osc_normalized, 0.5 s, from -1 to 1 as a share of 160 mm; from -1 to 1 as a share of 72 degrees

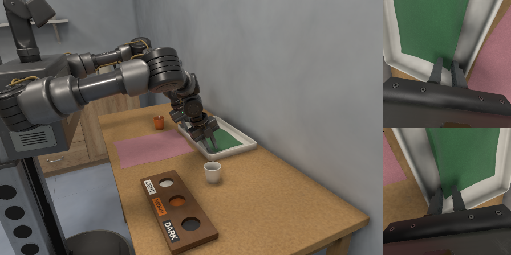R 638 -108 24, 34 5 -94, 93 13 35, 20. L 608 115 24, 34 5 -94, -93 -13 -35, 20. Base. Camera 336 -1006 526, 22 89 -40, 96 -27 -6

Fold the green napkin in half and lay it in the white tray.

[-0.052, -0.007, 0.200, -0.001, 0.005, 0.000, 0.50, -0.052, -0.007, 0.199, -0.005, 0.006, 0.001, 0.51, 0.000, 0.000, 0.000]
